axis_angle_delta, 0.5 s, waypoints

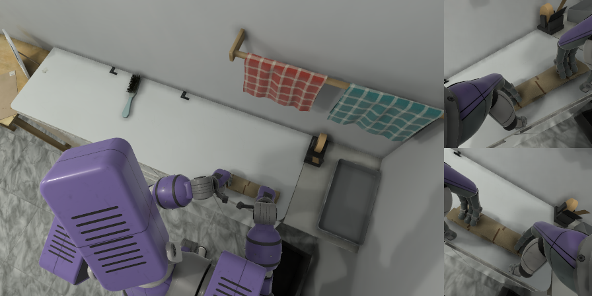R 352 -154 835, -19 14 -97, 98 -1 -20, 33, tips 15 23 124, 21 71 125, 4 71 125, -12 71 122. L 354 -16 835, -19 -14 -97, -98 1 19, 34, tips 15 -22 124, 21 -71 126, 4 -71 125, -13 -71 122. Base. Camera 144 -190 1965, 30 21 -93, 39 -92 -8

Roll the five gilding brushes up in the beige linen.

right position: -1.5 0.0 -0.7; rotation: 0.00 0.99 0.11 4.3; gripper: 3.3; thumb: 0.0 -0.1 0.0; index: 0.0 0.0 0.0; middle: 0.0 0.0 0.0; ring: 0.0 0.0 0.0
left position: -1.5 0.0 -0.6; rotation: 0.10 0.99 0.00 4.0; gripper: 3.4
base: 0.0 0.0 0.0
